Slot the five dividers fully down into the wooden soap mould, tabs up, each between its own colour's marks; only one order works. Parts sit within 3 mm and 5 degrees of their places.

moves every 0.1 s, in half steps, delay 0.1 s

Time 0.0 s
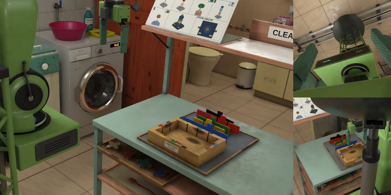C523 R475582547500600500566500425104e420430499

hold
B500502499
B500507495
B500513490
B500521485
B500527480
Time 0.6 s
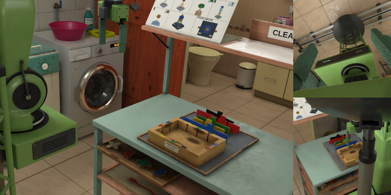C523 R474582548500600500565500424104e418430501

B499533475
B498539471
B498545467
B496549463
B494553459
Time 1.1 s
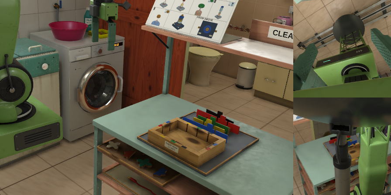C523 R464583555500600500555500416104e402430515

B493556457
B490559455
B487560453
B485561451
B483561450
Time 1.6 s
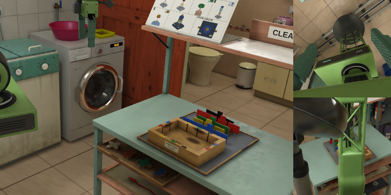C523 R447582561500600500539500408104e380430533

B481560449
B479558449
B477555450
B476552452
B475549453
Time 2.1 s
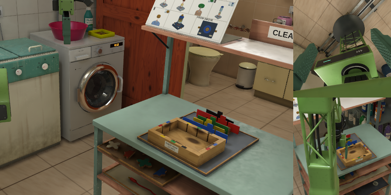C523 R428582566500600500521500402104e357430551

B475545455
B476541458
B477536461
B478531464
B480527467
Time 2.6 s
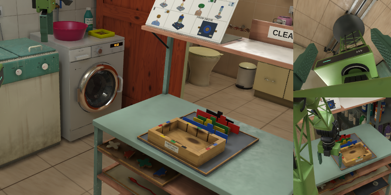C523 R413582567500600500507500400104e341430562

B483523472
B485518477
B487514481
B491511485
B494507491
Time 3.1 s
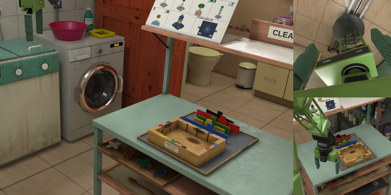C523 R403582567500600500497500400104e331430569

B497502496
hold
hold
hold
hold
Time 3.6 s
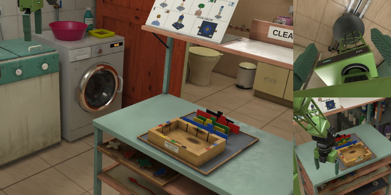C523 R402582567500600500496500400104e329430570

hold
hold
hold
R504500501
R511502502
R521502500
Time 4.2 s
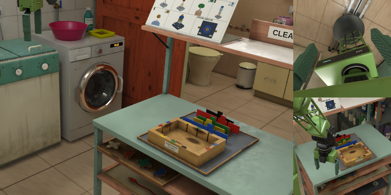C523 R402582567500600500496500400104e329430570

R531504501
R541506504500498497500
R553508506
R563510507500498497500
R573512508
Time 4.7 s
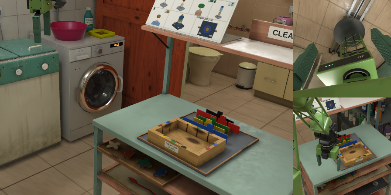C523 R412584568501600500497500400104e339431570

R582516510500498497500
R587520512500498494500
R593524515500498494500
R599528517
R605534520501498496500
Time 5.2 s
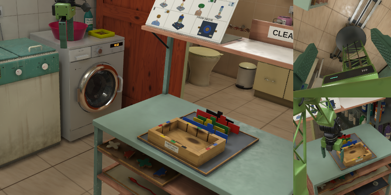C523 R437589571504600499499499400104e366436571

R608538522500496494500
R608542525500496494500
R610548529500496494500
R611554530500498494500
R609556533500498494500
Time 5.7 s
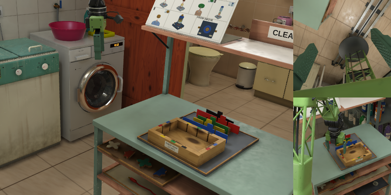C523 R467601578507600499502499400104e395447575

R606560537501496493500
R602564538
R596566539501496496500
R592566540501496493500
R583566538
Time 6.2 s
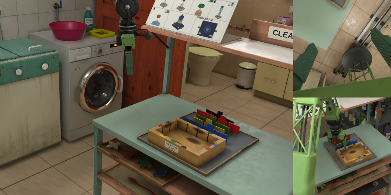C523 R493616587510599500505499400104e417461581

R578566538501498496500
R574564537501498496500
R565562535501498496500
R556556533501498496500
R550554530501498496500
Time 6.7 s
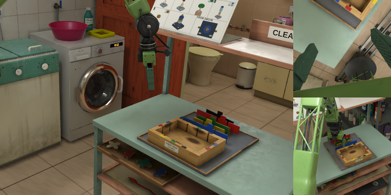C523 R515636598514599501507500400104e440481589

R543546527501498496500
R534540522501498496500
R527534518
R521528516
R515518510
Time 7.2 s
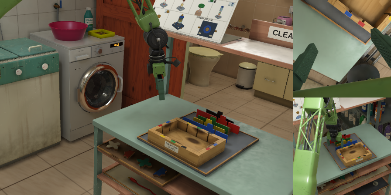C523 R525647605517599502508500400104e449491593

R508510507
hold
R502500501
hold
R500500500
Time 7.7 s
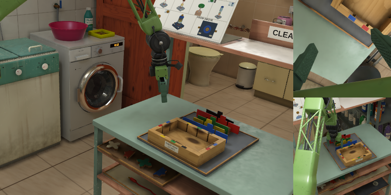C523 R527649606517599502508500400104e450492594

B500500501
B500500508
B500500518
B500500521
hold
hold
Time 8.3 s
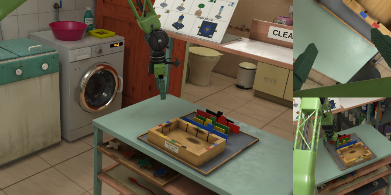C523 R524649617517599502513500401104e449492601

hold
hold
hold
hold
hold
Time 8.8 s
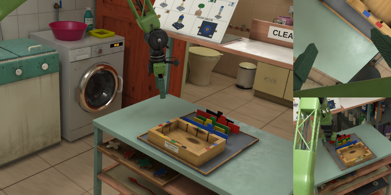C523 R525649616517599502513500401104e449492600

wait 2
Re496502499
R500498500
R500498500e493504499
Re491506498
Re491508498
Re490506499
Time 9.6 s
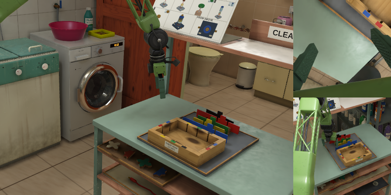C523 R525649616517599502513500401104e447493600

Re489508498
Re487510497
Re486510498
R500498500e484510497
Re484512497
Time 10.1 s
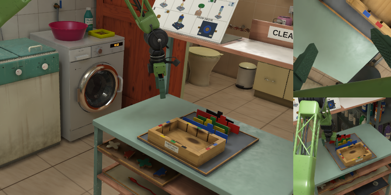C523 R525649616517599502513500401104e443496599

Re484514497
Re483514496
Re480516496
Re480518496
Re480518496
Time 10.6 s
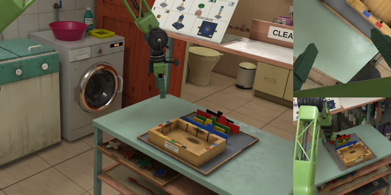C523 R525649616517599502513500401104e438501598

Re480518496
Re480520496
Re480520496
Re480520496
R500498500e480520496
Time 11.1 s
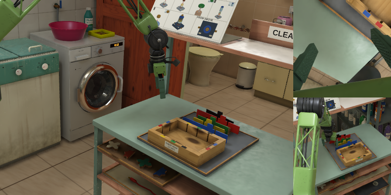C523 R525649616517599502513500401104e433506597

Re480522496
Re480524496
Re480524496
Re480524496
Re480524496
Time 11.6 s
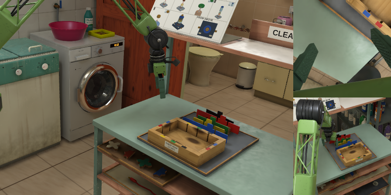C523 R525649616517599502513500401104e427512596

Re480526496
Re480526496
Re481526497
Re483526496
Re483526496
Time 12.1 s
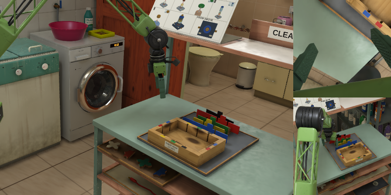C523 R525649616517599502513500401104e423518595

Re483526496
Re484528497
Re484528497
Re484528497
R500500500e484528497
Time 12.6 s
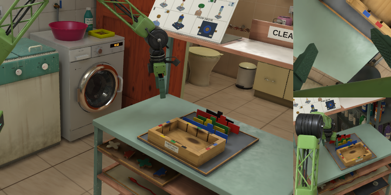C523 R525649616517599502513500401104e417527593

Re484528497
Re484530497
Re484532497
Re484532497
R500500500e484530497
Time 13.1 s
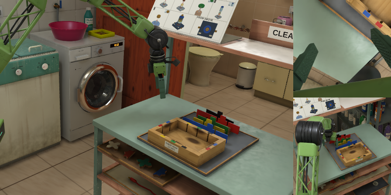C523 R525649616517599502513500401104e413535592

Re487530497
Re489530498
Re489526498
Re491522498
Re493520499
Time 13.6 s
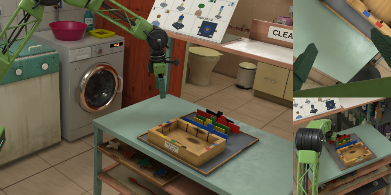C523 R525649616517599502513500401104e410542592

Re493518499
Re494516498
R500502500e496514499
Re496514499
hold
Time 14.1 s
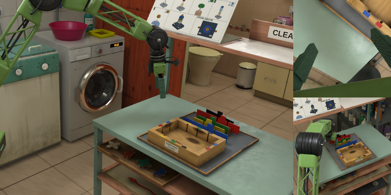C523 R525649616517599502513500401104e408547591

Re497510500
hold
hold
hold
hold
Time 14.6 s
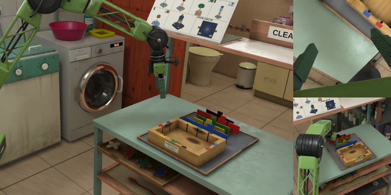C523 R525649616517599502513500401104e408548591

hold
hold
R514502496498506499460
R533506492497514497460
R561520487495526496460
R587530483495538493460
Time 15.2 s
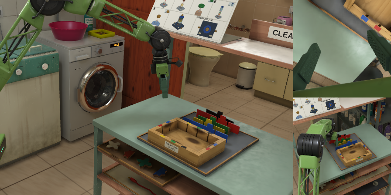C523 R532651615519598498502498400077e413552592

R609546478495548490460
R623554474493554486460
R629560474493556483467
R627562473494554482500
R616556473496548483500
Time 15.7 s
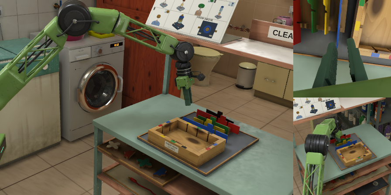C523 R564665608525595483454496411015e439574596

R599550477496540483500
R571534485496530486500
R545522491498518490500
R521508494500508494500
hold
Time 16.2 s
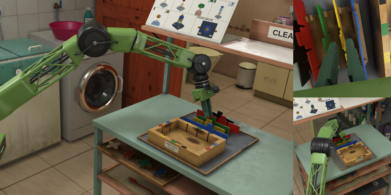C523 R581673605528592474434499425015e452588598

hold
hold
R501512498
R504524495
R508540494
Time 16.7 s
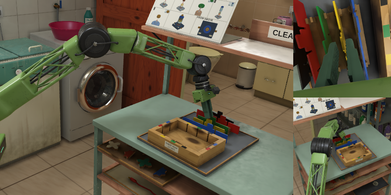C523 R582676604529592474434500425015e453590598

R508546494
R505544494
R504532495
R503514497
hold
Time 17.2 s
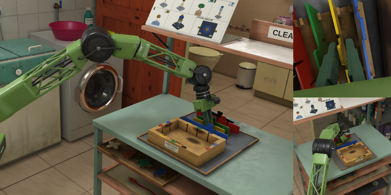C523 R583685602529592474434500425015e456593598

R500498500500500500485
hold
hold
hold
hold
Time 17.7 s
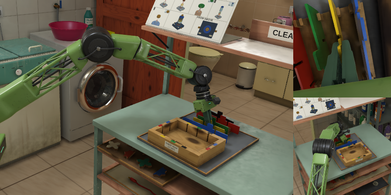C523 R583685602529592474434500425003e456593598

hold
hold
hold
R500486500
R500468500
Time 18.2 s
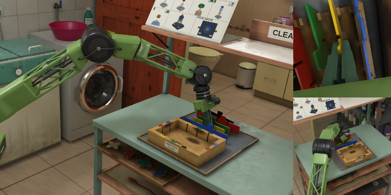C523 R583684602529592474434500425003e456593598

R500446500
R500436500
R491440495500490500500
R482454490498478499500
R468474482500458500500
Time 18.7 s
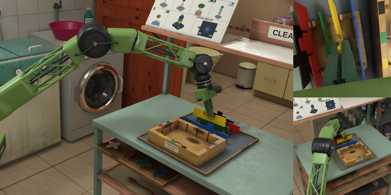C523 R581669601531592476440500420003e450586596

R455492479500444500500
R450498475500442500500
R453498478502444501500
R456502478502446501500
R456500478502448501500
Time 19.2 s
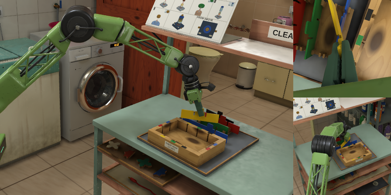C523 R569668595539592495489500401003e437570585

R456500483500450500500
R458500482500450500500
R456498480500450500500
R456500480500450503500
R455504482500450503500
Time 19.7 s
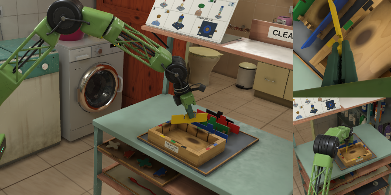C523 R557668590537592514535500406003e429562577

R453506481500450500500
R455506479500452500500
R460512482500456500500
R469514487500466500500
R481512494500480500500
